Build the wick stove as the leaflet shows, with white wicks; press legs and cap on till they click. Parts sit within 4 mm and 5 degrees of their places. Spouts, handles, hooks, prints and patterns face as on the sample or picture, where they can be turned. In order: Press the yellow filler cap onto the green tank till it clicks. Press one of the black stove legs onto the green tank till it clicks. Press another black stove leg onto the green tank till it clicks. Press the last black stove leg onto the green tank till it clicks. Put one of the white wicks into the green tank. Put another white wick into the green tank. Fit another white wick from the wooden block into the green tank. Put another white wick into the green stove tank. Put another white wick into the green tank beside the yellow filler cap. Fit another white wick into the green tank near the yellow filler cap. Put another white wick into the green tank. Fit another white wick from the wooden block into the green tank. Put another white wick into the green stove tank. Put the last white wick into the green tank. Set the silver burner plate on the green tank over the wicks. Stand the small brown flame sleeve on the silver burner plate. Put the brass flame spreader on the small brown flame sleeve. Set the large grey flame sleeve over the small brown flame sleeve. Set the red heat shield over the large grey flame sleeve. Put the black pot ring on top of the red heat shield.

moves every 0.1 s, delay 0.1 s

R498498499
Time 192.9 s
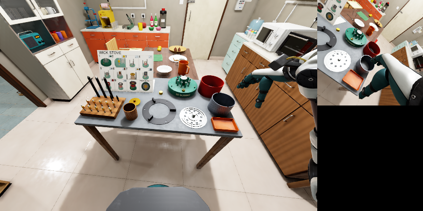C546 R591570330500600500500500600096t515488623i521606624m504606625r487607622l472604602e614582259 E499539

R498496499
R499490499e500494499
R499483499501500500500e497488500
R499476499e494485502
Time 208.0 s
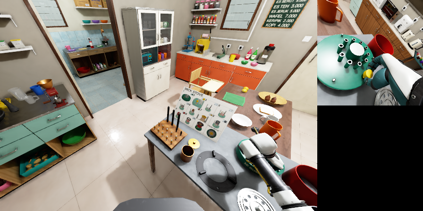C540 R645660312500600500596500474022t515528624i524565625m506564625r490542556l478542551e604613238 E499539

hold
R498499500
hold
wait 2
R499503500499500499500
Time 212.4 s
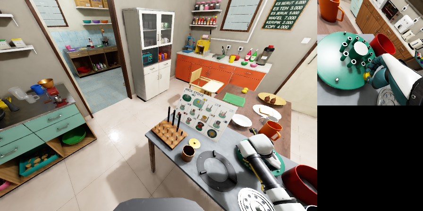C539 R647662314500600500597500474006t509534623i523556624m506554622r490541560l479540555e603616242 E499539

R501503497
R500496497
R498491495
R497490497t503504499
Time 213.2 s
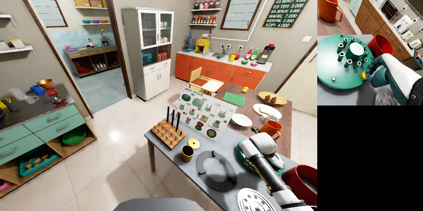C540 R645659312500600500596500474001t515540622i523555624m506556624r490541560l479540554e604614239 E499539

R499502501t500496502i500502501m500501501
R500506501t500503499i500498500m500498499r500500501l500500501
R500510500t500501500i500501500m500501500
R500510500t500499500i500501500m500500501r500500501
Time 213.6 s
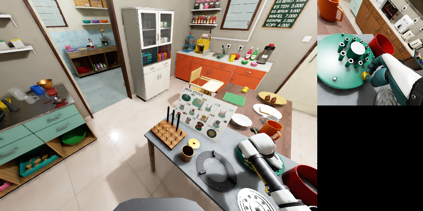C540 R645661312500600500597500474004t515537624i523556625m506557624r490540566l478539559e603614239 E499539

R500514500t500499501i501502501l501500501
R500515500t501498501
R501500501500500500500
Rt502498501i501502501
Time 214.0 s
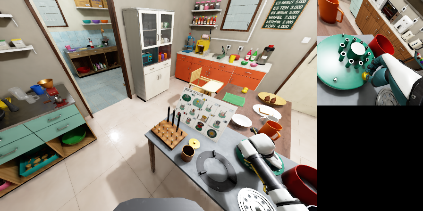C539 R647661313501600501597499474004t514537624i523556625m506557625r490540566l479539560e603615241 E499539

R500501501i501502501m501501501
hold
Ri500500499
Ri499499499m500501500
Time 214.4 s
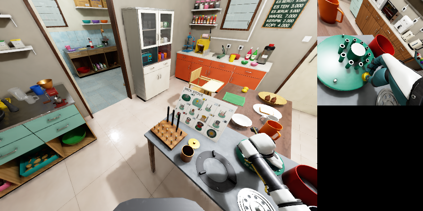C540 R645660313501600500597499474007t514536624i525558626m507557625r490540567l479539560e602615239 E499539

R497504499499500501500m500501500
R496507497
R496512497t502499501
R497516498m499501500
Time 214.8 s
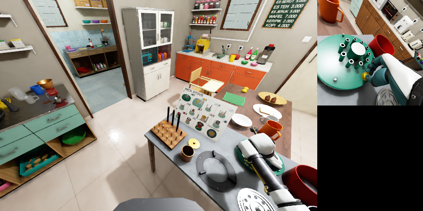C540 R645661312501600500597499474005t516538624i524557625m507558625r490540567l479539560e603615239 E499539

R498520499
R499525499t501497501m499499500
R500528499t502496502m500499501
R501529498
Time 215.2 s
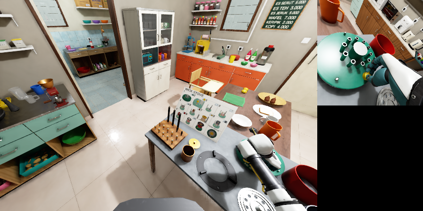C539 R647662314501600501597499475004t512538624i524557625m506557624r490540567l479539560e603616241 E499539

R501530497t505495502
Rt507495502
R503503503500500500500t508494502m501502502
Rt509494502
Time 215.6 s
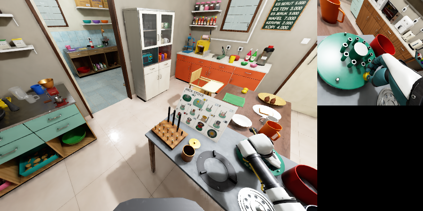C539 R647662315501600501597499475004t511538624i524557625m506556624r490540567l479539560e603616243 E499539

R503503502500500499500
R497504499t501500500m501506504
Rt499503499m501508505
R496502499t498504499m501509505
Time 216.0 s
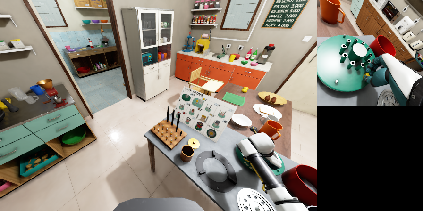C540 R646661314501600501597499475008t520532626i524557625m506553623r490540567l479539560e601616241 E499539

R497502499t497503499m500509505
R497498497500501501500t497502499m500509505
R497493495499501502500t497501500
R497493495m500508504
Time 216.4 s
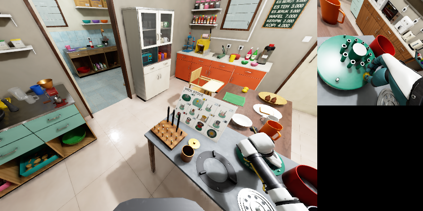C540 R645660313501600501597500474007t516536624i524557625m506558626r490540567l479539560e602615240 E499539

R498495498
Rm500496498
Rm500494497
hold
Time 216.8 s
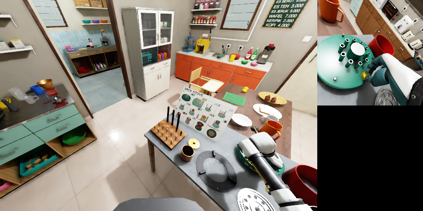C540 R645659313500600500597500474009t515536625i524557625m506561628r490540567l479539560e603614239 E499539

R498494501
R496485502m500499499
R491479506500498500500t500490499i500511500m500510499
R482481513500494500500
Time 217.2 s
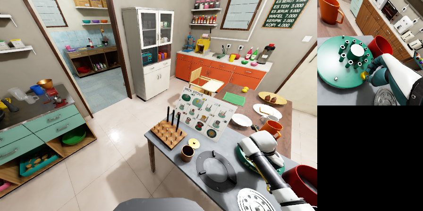C540 R644656313500600500597500474007t515536625i524557625m506558626r490540567l479539560e604613239 E499539

R471486520500489500500
R462488527500485500500t500496500
R457488531500484500500
R455488532500484500500
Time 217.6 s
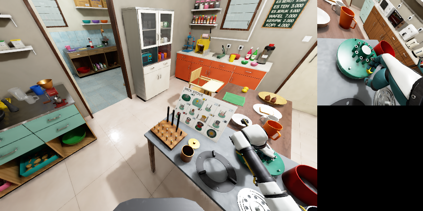C540 R632650322500600500600500491027t515526624i524568625m506568625r490540567l479539560e598618245 E499539

R455488532500483500500
R456487532501483500500
R456487532501484500500
R456487531500484500500
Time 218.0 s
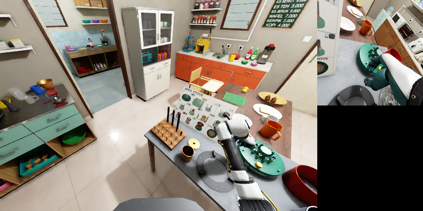C540 R614645336500600500599500514028t515525624i524568625m506568625r490540567l479539560e581627256 E499539

R456488531500483500500
R456488531500483500500
R455488531500483500500
R455487531501484500500
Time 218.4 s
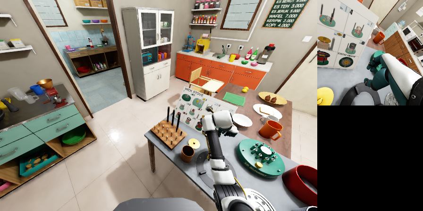C540 R596641349500600499593501537028t515525624i524568625m506568625r490540567l479539560e563629268 E499539

R456487531501484500500
R456487531500484500500
R456487531500484500500
R456487531501483500500
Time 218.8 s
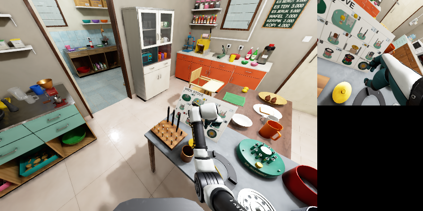C540 R579636362500600499582501558028t515525624i524568625m506568625r490540567l479539560e548626278 E499539

R456488530501483500500
R456487530501484500500
R456487531500484500500
R455487531500483500500
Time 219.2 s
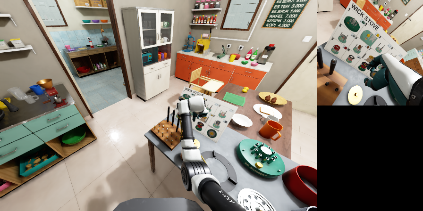C540 R561631375500600500566500575028t515525624i524568625m506568625r490540567l479539560e536620285 E499539

R457488530501483500500
R462488526501484501500
R470493521501487501500
R479502514500493500500
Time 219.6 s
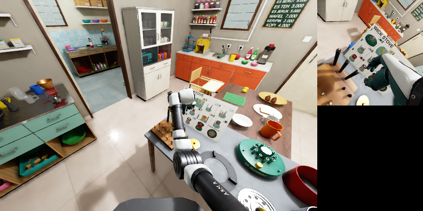C540 R545627388500600500547500589028t515525624i524568625m506568625r490540567l479539560e528611292 E499539

R487508507
R494504502501500500500
hold
hold
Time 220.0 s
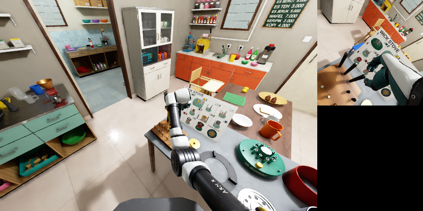C540 R541629391500600500543500590028t515525624i524568625m506568625r490540567l479539560e526609294 E499539

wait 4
R499498498
hold
hold
hold
R499509499
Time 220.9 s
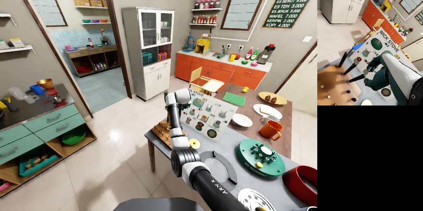C540 R541629391500600500543500590028t515525624i524568625m506568625r490540567l479539560e526609294 E499539

R499522499
R499534499
R499539499500499500500
R499541499
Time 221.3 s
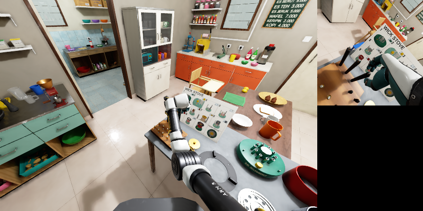C540 R541640391500600500543500590028t515525624i524568625m506568625r490540567l479539560e526611292 E499539

R499538498t500505500i500496500m500495500
R499528499
R499519499i500496500
R499508499t500504500i500496500m500495500
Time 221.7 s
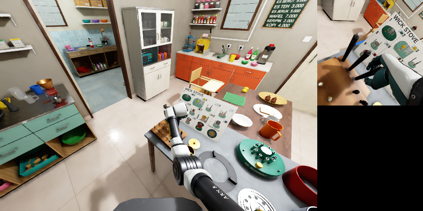C540 R541654391500600500542500591020t515529624i524565625m506564625r490540567l479539560e527615289 E499539

Ri500496500m500495500
Rt500504500i500496500m500495500
Rt500504500i500496500m500495500
Rt500499500i500496500m500495500
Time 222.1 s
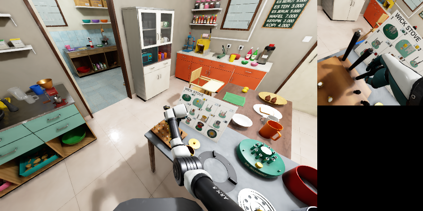C540 R541656390500600500543500590012t515532624i524560625m506559625r490540567l479539560e528615289 E499539

Ri500496500m500500499
Ri500495500m500501499
Ri500495500
Rt500503500i500500499m500499500
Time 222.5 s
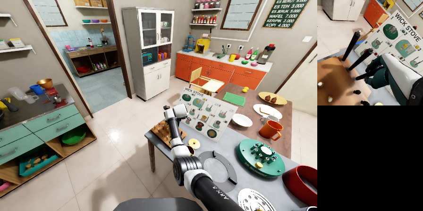C540 R541656391500600500543500591012t515530625i524556626m506558625r490540567l479539560e528615288 E499539

R499492499t501508498i499499499m500497499r500500498l500500498
R499482499r500500497l500500497
R507473496
R521473489500502500500i499496499m500497499r500500497l500500497
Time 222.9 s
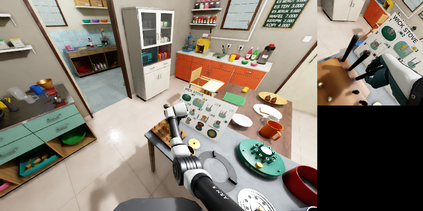C540 R541652390500600500542500591010t515533624i524557625m506558625r490540564l479539558e527615289 E499539

R536478481500503500500t500507498i499495498r500500497
R544486477500503500500t500508498m499496498l501501498
R549491474500504500500t501510497i499495498m499496498r500500497l501501498
R550492474499504500500t501511497i499495498m500495498l500501498
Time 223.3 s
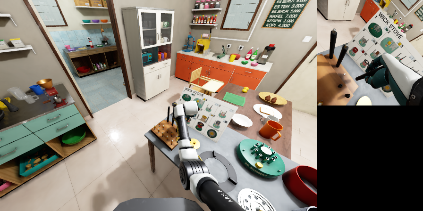C540 R556645383500600500546500589009t515533624i523556625m506557625r491540561l479540555e534619286 E499539

R550491474499504499500r500500497l500500498
R550491475500504499500l500500498
R549492475500504500500r499501498l500501498
R551492475500504500500
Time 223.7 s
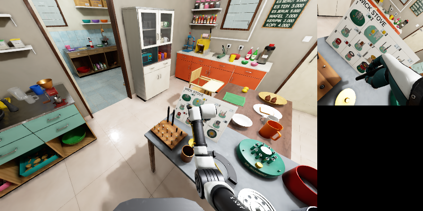C540 R577642373500600500551500586009t515533624i523556625m507557625r491540558l479540553e549624280 E499539

R551492477500504500500
R551491479500504500500m499495498r500501499l500501499
R552491480500504500500t501507498i499496499m499497499
R553491481500504499500r500502499
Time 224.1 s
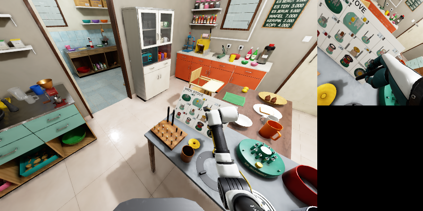C540 R598639364499600500556500583008t515533624i523556625m506557625r490541557l478542551e568625272 E499539

R553492482500504499500
R553491483500504500500
R553491484500504500500
R554491486500504500500
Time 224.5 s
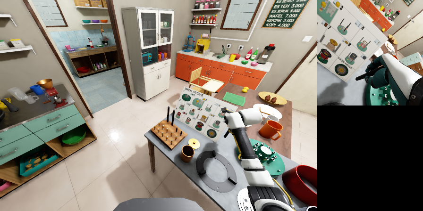C540 R620637357500600500560500580009t515533624i523556625m506557625r490543556l478542551e589619264 E499539

R554492488500504500500
R555491489500503500500
R555491490500503499500
R555491491500504499500t500509498m500496498
